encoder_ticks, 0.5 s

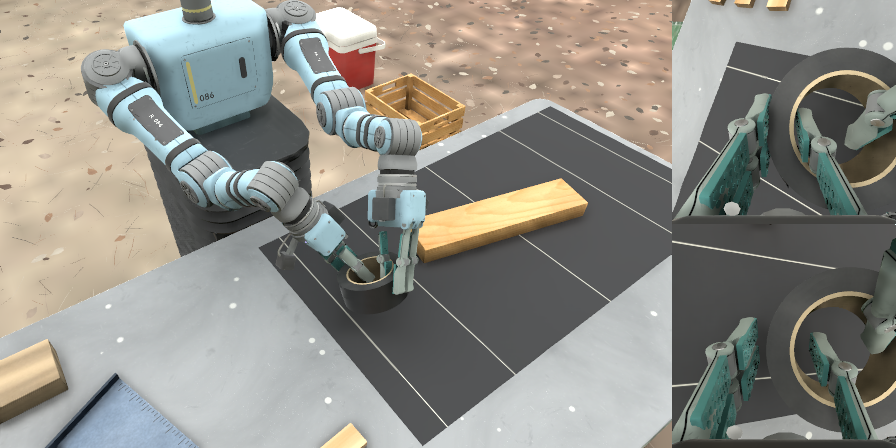R joints 62 -14 61 17 -99 -78, 585 -1 78, 30 46 -83, 94 0 34, 45. L joints 73 -12 42 13 -78 -61, 666 18 112, 52 -39 -76, -85 -37 -39, 20. Torso joints 162. Camera 1080 -362 772, -61 39 -69, 56 83 -2
2751,1890,2746,2243,920,1166,45,2874,1907,2529,2198,1155,1350,20,162

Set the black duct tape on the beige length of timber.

2791,1915,2784,2322,818,1310,0,2823,1972,2660,2219,1056,1414,0,162
